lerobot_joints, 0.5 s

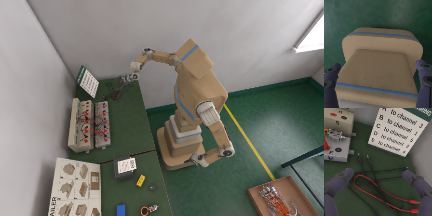R joints 84 45 -82 106 -75 -61 -135, 571 -351 949, 80 -27 -54, -11 -94 32, 85, tips 0 -51 146, 0 51 146. L joints -32 28 -7 85 -45 -37 -122, 26 314 501, -13 -23 -96, 99 7 -15, 126, tips 0 75 146, 0 -74 147. Torso joints 445. Base. Camera 449 682 1890, -17 -58 -80, -97 26 2
{"right_j1.pos": 84.2, "right_j2.pos": 45.4, "right_j3.pos": -82.0, "right_j4.pos": 106.0, "right_j5.pos": -74.8, "right_j6.pos": -60.5, "right_j7.pos": -134.7, "right_grip.pos": 68, "right_thumb_x.pos": 0.0, "right_thumb_y.pos": -51.2, "right_thumb_z.pos": 146.0, "right_index_x.pos": 0.0, "right_index_y.pos": 50.8, "right_index_z.pos": 146.3, "left_j1.pos": -32.3, "left_j2.pos": 28.2, "left_j3.pos": -6.8, "left_j4.pos": 85.0, "left_j5.pos": -44.8, "left_j6.pos": -37.4, "left_j7.pos": -122.3, "left_grip.pos": 100, "left_thumb_x.pos": 0.0, "left_thumb_y.pos": 74.5, "left_thumb_z.pos": 146.0, "left_index_x.pos": 0.0, "left_index_y.pos": -74.0, "left_index_z.pos": 146.6, "t1.pos": 445.3, "forward.pos": 0.0, "left.pos": 0.0, "turn_left.pos": 0.0}

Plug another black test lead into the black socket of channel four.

{"right_j1.pos": 91.3, "right_j2.pos": 50.6, "right_j3.pos": -81.7, "right_j4.pos": 97.3, "right_j5.pos": -73.2, "right_j6.pos": -37.8, "right_j7.pos": -148.7, "right_grip.pos": 68, "right_thumb_x.pos": 0.0, "right_thumb_y.pos": -51.3, "right_thumb_z.pos": 145.9, "right_index_x.pos": 0.0, "right_index_y.pos": 51.0, "right_index_z.pos": 146.3, "left_j1.pos": -32.5, "left_j2.pos": 28.4, "left_j3.pos": -6.6, "left_j4.pos": 85.7, "left_j5.pos": -45.1, "left_j6.pos": -37.6, "left_j7.pos": -121.9, "left_grip.pos": 100, "left_thumb_x.pos": 0.0, "left_thumb_y.pos": 74.5, "left_thumb_z.pos": 146.0, "left_index_x.pos": 0.0, "left_index_y.pos": -74.0, "left_index_z.pos": 146.6, "t1.pos": 443.3, "forward.pos": 0.0, "left.pos": 0.0, "turn_left.pos": 0.0}
